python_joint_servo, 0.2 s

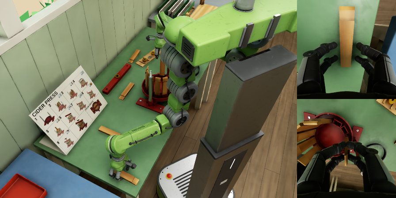R joints -21 16 65 15 140 118 -160, 573 -8 234, 0 0 -100, 78 -62 0, 0, tips 18 -7 146, 18 6 146, -18 9 147, -18 -11 146. L joints 92 -11 4 100 142 114 -6, 68 488 33, 0 -1 -100, -56 83 0, 43, tips 18 29 147, 18 -29 146, -18 -29 146, -18 30 146. Torso joints 795. Base. Camera -535 647 1228, 60 -31 -73, -46 -89 0
right.servo_j([-0.365, 0.285, 1.126, 0.269, 2.446, 2.066, -2.800])
right.gripper.move(0.000)
right.move_thumb(0.018, -0.007, 0.146)
right.move_index(0.018, 0.006, 0.146)
right.move_middle(-0.018, 0.009, 0.147)
right.move_ring(-0.018, -0.011, 0.146)
left.servo_j([1.612, -0.184, 0.062, 1.747, 2.481, 1.993, -0.100])
left.gripper.move(0.043)
left.move_thumb(0.018, 0.029, 0.147)
left.move_index(0.018, -0.029, 0.146)
left.move_middle(-0.018, -0.029, 0.146)
left.move_ring(-0.018, 0.030, 0.146)
torso.move(0.795)
base.move(0.000, 0.000, 0.000)

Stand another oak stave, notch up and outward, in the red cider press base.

right.servo_j([-0.363, 0.281, 1.106, 0.279, 2.457, 2.046, -2.784])
right.move_thumb(0.018, -0.005, 0.145)
right.move_index(0.018, 0.003, 0.144)
right.move_middle(-0.018, 0.004, 0.145)
right.move_ring(-0.018, -0.007, 0.144)
left.servo_j([1.607, -0.173, 0.040, 1.714, 2.509, 1.926, -0.052])
left.gripper.move(0.033)
left.move_thumb(0.018, 0.024, 0.147)
left.move_index(0.018, -0.024, 0.146)
left.move_middle(-0.018, -0.025, 0.146)
left.move_ring(-0.018, 0.024, 0.146)
